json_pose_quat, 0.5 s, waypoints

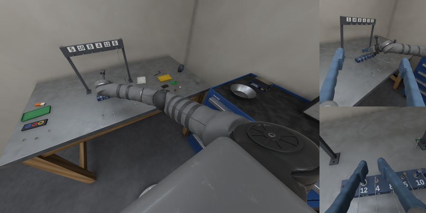R 854 -59 88, 86 -9 -50, -10 -99 0, 23. L 513 317 323, 61 -79 -9, -79 -61 0, 124. Camera 88 -42 566, 58 -36 -73, -53 -85 0
{"right": {"position": [0.854, -0.059, 0.088], "rotation": [0.026, 0.865, -0.045, 0.499], "gripper": 0.023}, "left": {"position": [0.513, 0.317, 0.323], "rotation": [0.298, 0.662, -0.325, 0.606], "gripper": 0.124}}

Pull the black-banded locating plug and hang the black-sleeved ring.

{"right": {"position": [0.849, -0.023, 0.052], "rotation": [0.030, 0.869, -0.053, 0.491]}}
